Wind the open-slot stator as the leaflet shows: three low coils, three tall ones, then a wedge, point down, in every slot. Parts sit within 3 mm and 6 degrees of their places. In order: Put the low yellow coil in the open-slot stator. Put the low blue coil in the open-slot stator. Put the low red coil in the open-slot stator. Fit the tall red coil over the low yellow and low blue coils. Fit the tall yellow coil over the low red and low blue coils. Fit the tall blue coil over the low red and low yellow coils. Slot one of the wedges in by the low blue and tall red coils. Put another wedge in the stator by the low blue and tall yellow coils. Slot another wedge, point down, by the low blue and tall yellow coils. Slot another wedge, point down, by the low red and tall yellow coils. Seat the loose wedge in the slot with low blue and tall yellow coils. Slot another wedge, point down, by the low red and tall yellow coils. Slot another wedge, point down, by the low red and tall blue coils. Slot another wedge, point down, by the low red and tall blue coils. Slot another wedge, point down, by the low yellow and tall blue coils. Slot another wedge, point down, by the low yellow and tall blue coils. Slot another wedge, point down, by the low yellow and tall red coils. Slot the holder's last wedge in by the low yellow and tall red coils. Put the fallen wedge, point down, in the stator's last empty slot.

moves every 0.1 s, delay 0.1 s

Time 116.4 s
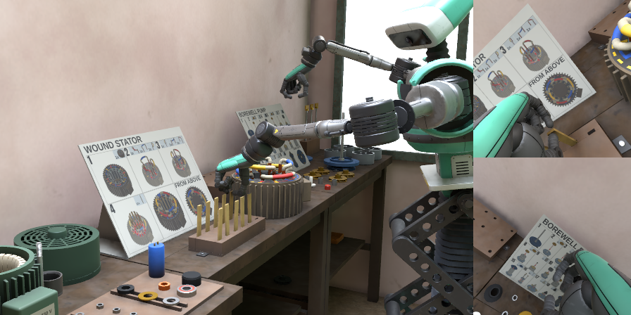C511 R554551798511599494412512545012t518528607i517567607m507543574r490540565l478539559e652524786 L497604638490599506588511454002t518465606i519441608m507456574r490460566l479461560e574542557

Lt500499500i500505500
Lt500498500i500505499
Lt500497500
Lt500500499i500501499
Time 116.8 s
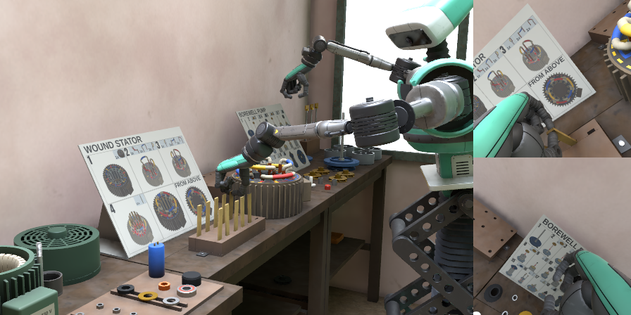C511 R554551798511599494412512545012t518528607i517567607m507543574r490540565l478539559e652524786 L497604638490599506588511454000t517464606i519447608m507456574r490460566l479461560e574542557

Lt501498498i501503498m500500498r500500498l500500498
Lm500500497r500500497
Lt501496498i501504498m500500497r500500497l501500497
Lt500496499m500500497r500500497
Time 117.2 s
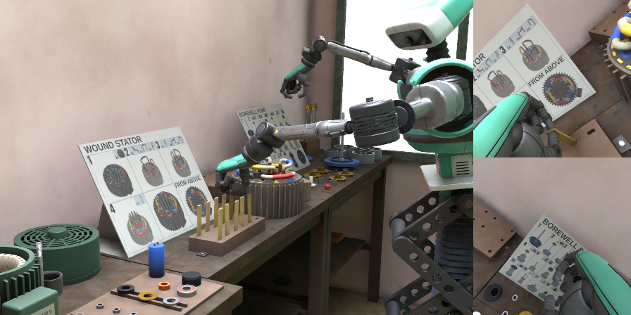C511 R554551798511599494412512545012t518528607i517567607m507543574r490540565l478539559e652524786 L497604638490599506588511454000t518463606i519448607m507456572r490460564l479461558e574542557

Lm500500497r500500497l501499497
Lm500500497r500500497
L500499500m500500497r500500497l500500498
L500495500t500497498m500500497r500499498l500500498
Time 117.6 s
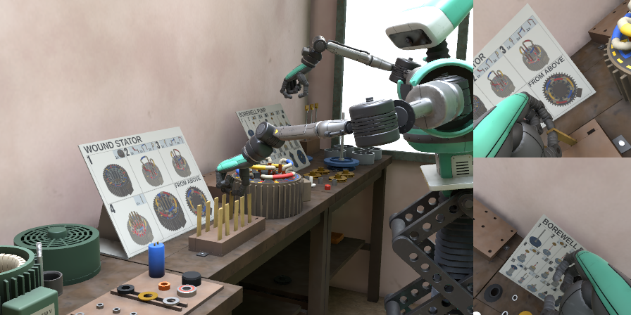C511 R554551798511599494412512545012t518528607i517567607m507543574r490540565l478539559e652524786 L497604638490599506588511454000t518463606i520448608m507456568r490460560l479460554e574542557

L500488500
L500472500m500499498r499499499l500499499
L500456500e501484497
L500443500e501479497
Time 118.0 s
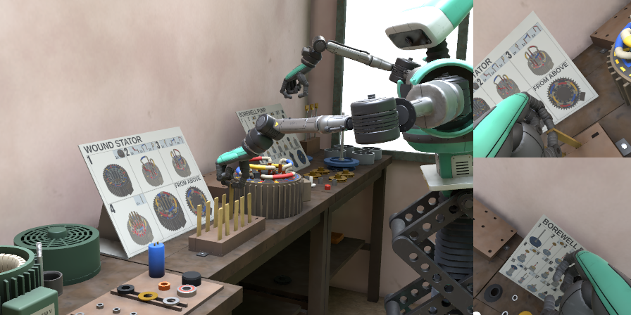C511 R554551798511599494412512545012t518528607i517567607m507543574r490540565l478539559e652524786 L497596638490599506588511454000t518463606i520448608m507455565r490459558l479460553e574541557

L501439502500498500500r500499499l500499499e499478500
L504440508500493500500
L507443517500487500500
L512458529500477499500
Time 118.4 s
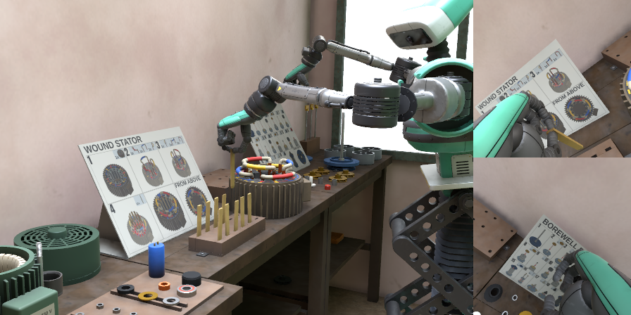C511 R554551797511599494412512545012t518528607i517567607m507543574r490540565l478539559e652524786 L498572639489599505591512460000t517463606i520448608m507455565r490458557l478459552e574533556

L516472540500468499500e472482542
L518487547499461500500e467483559
L519495550499458501500e468486573
L520500551499457501500e474491583
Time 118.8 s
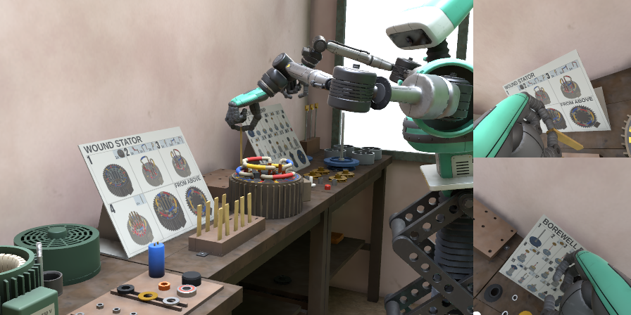C511 R554551798511599494412512545012t518528607i517567607m507543574r490540565l478539559e652524786 L504562655489599500599511505000t517463606i520448608m507455565r490458557l478459552e564526572

L521500551500458500500e484488588
L521501550500459500500e496482590
L519501547499461500500e508479586
L515503538499468500500e514485572
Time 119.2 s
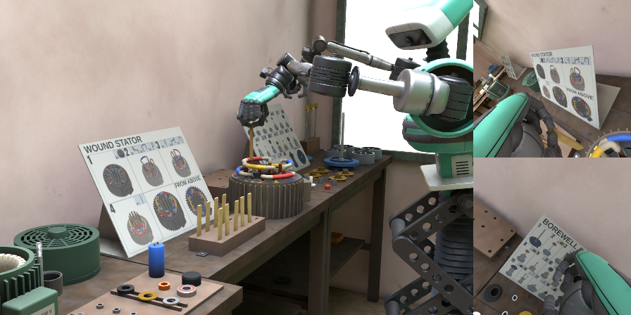C511 R554551798511599494412512545012t518528607i517567607m507543574r490540565l478539559e652524786 L512562675491599494580511559000t517463606i520448608m507455565r490458557l478459552e557520606

L511508527499477500500e513499552
L507520514500487500500e506511529
L503531505500495500500e500518512
L500525501
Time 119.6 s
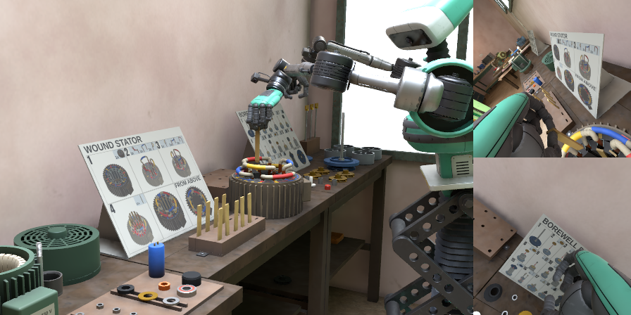C511 R554551798511599494412512545012t518528607i517567607m507543574r490540565l478539559e652524786 L516568685493599490559512580000t517463606i520448608m507455565r490458557l478459552e561519629

L500516500
hold
hold
L500500499
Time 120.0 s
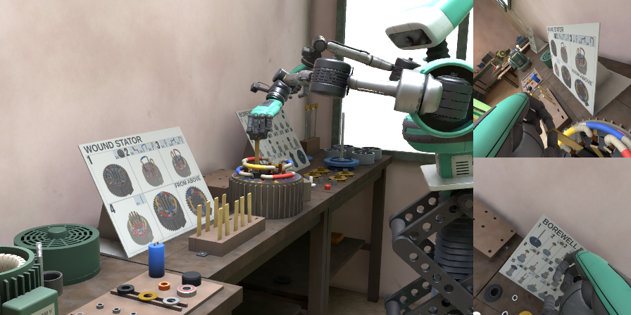C511 R554551798511599494412512545012t518528607i517567607m507543574r490540565l478539559e652524786 L516574685493599491559512580000t517463606i520448608m507455565r490458557l478459552e560523629

L500500499
hold
L499502498500499500500
L497504496499498500500
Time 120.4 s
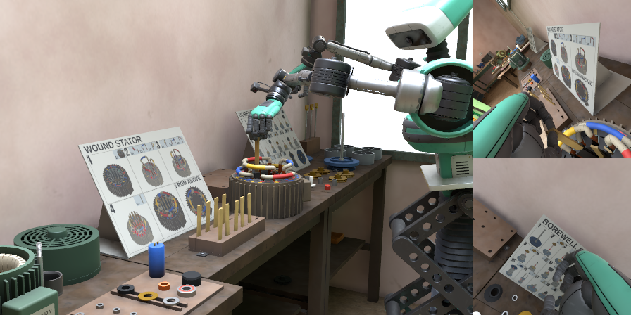C511 R554551798511599494412512545012t518528607i517567607m507543574r490540565l478539559e652524786 L516574685493599491559511580000t517463606i520448608m507455565r490458557l478459552e560523629

L496506495499498500500
L497506496499498500500t501496499i500503499r500499500
L498506497
L500506499
